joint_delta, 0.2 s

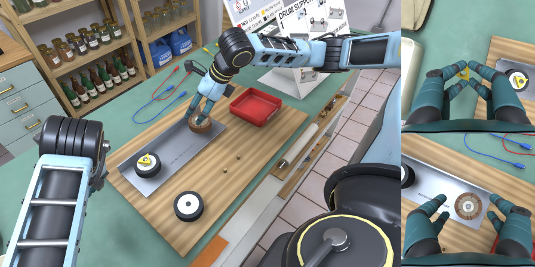R joints 56 26 -59 107 44 -89 130, 525 -31 107, 44 20 -88, 42 -91 0, 74, tips 19 -46 131, 19 45 131, -19 45 131, -19 -45 131. L joints 54 72 -51 119 -121 82 -35, 514 332 141, 48 11 -87, 22 -98 0, 1, tips 19 7 130, 19 -10 131, -19 -6 130, -19 7 130. Torso joints 630. Base. Camera 122 336 562, 52 -46 -72, -73 -68 -8

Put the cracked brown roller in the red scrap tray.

R503491497482509491493499t500500500i500501500m500501500r500499500 L500500500500500500500499t500491496i500519491m500513493r500484492 B500500500
